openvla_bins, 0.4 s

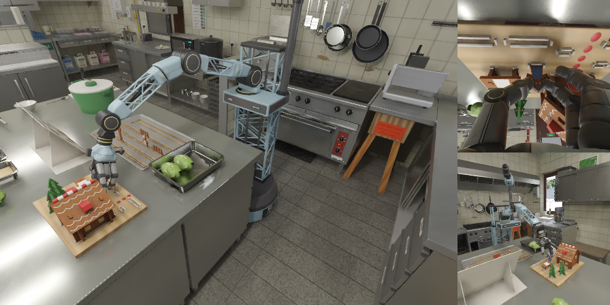R -584 128 1029, -27 94 19, 79 33 -52, 14, tips 0 -12 176, 30 50 178, 0 26 178, -30 115 164. Base. Camera 794, 3 -82 -57

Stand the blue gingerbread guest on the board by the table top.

128 129 129 128 129 129 0 128 128 128 128 128 128 128 128 128 128 128 128 128 128 128
